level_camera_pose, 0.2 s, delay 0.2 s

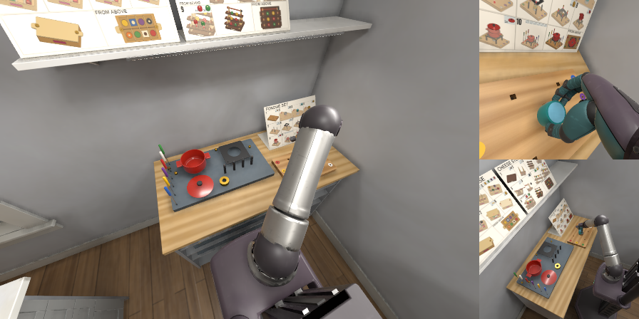R 388 719 652, 0 100 0, 45 0 89, 37, tips 16 16 125, 24 68 126, 6 68 126, -10 43 56, -22 42 50. Base. Camera 832, 0 76 65, 100 0 0
R597680413500600500545500589037t500500500i500500500m500500500r500500500l500500500 B500500500

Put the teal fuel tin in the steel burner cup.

R604684415500600500549500587022t501519497i499491498m500490497r500499500
